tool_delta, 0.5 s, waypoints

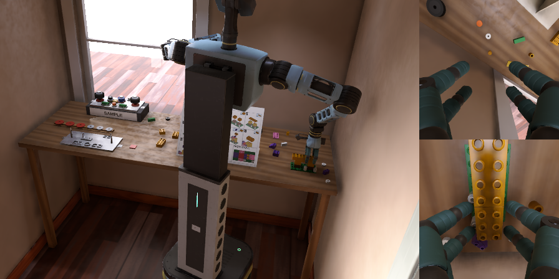R 555 1040 1633, 1 100 2, 19 -2 98, 38, tips 18 -27 130, 19 27 131, -19 27 131, -19 -27 130. L 117 781 2026, -1 100 0, -92 0 -40, 47, tips 19 31 131, 19 -32 131, -19 -31 131, -19 31 131. Base. Camera 1904, 2 50 86, 100 -5 0

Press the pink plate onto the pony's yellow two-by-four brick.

R517538451499496479509t500495500i500504500m500505500r500495501 L501503500500500500501t500499500i500499500m500500500r500500500 B500500500
